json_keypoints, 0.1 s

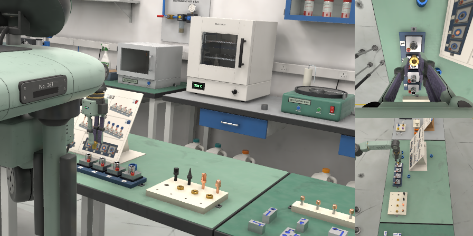R 821 184 123, 0 -1 -100, 97 -23 0, 21. Base. Camera -605 -614 584, 92 31 -22, 34 -94 7
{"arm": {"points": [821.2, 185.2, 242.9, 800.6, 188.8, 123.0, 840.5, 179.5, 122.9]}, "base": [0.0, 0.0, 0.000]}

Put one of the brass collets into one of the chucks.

{"arm": {"points": [825.0, 206.3, 231.8, 808.8, 209.7, 111.8, 840.7, 202.2, 111.8]}}
